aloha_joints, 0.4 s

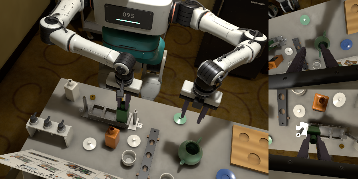R joints 101 3 -95 83 -79 87 -96, 433 51 138, 0 0 -100, -9 -100 0, 21. L joints 107 55 -90 91 101 -104 28, 480 321 226, 0 0 -100, 17 99 0, 50. Torso joints 329. Base. Camera 1049 179 1110, -58 -8 -81, -21 98 5
[1.873, 0.952, -1.578, 1.584, 1.754, -1.807, 0.481, 0.39, 1.755, 0.056, -1.659, 1.445, -1.379, 1.520, -1.673, 0.16, 0.329, 0.000, 0.000, 0.000]

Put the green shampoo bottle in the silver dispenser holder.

[1.873, 0.951, -1.578, 1.582, 1.754, -1.808, 0.480, 0.39, 1.743, 0.053, -1.698, 1.452, -1.388, 1.478, -1.670, 0.00, 0.328, 0.000, 0.000, 0.000]
